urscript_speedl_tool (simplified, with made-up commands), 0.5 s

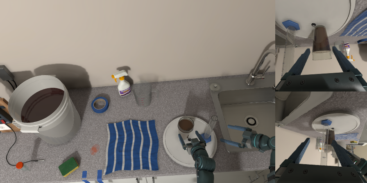R 366 1098 455, -67 55 49, -59 0 -81, 80. L 172 1104 457, -13 58 81, -99 0 -16, 80. Camera 2149, -7 83 56, 100 9 0

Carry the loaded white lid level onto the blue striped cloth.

right: speedl(in_tool([0.040, -0.059, 0.059, -0.07, 0.36, 0.16]), a=5)
right: rq_move(1)
left: speedl(in_tool([0.092, 0.011, -0.022, 0.02, 0.34, -0.19]), a=5)
left: rq_move(0)
